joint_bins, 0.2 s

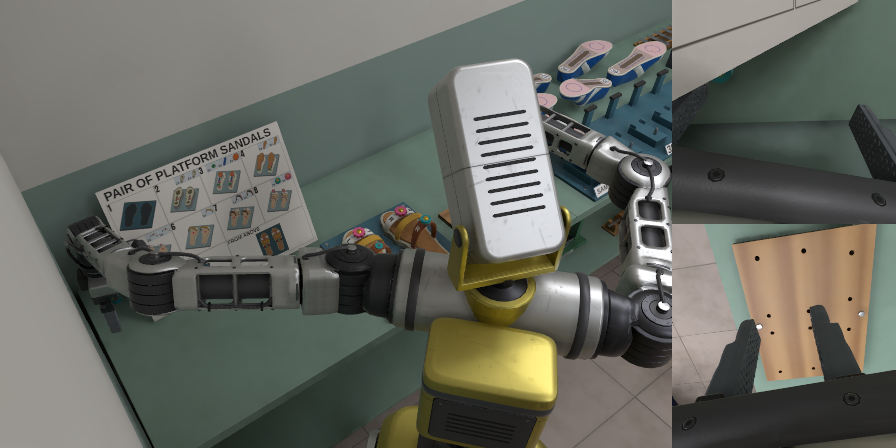R joints 95 6 -91 63 -85 92 -86, 520 0 154, 0 0 -100, 60 80 0, 40. L joints 75 111 -101 61 105 -70 70, 102 749 49, -3 4 -100, -84 -54 0, 110. Torso joints 371. Base. Camera -562 80 1060, 69 18 -70, 23 -97 -3

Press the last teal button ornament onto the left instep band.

128 128 128 127 128 128 128 93 133 119 119 113 134 130 102 255 128 128 128 128
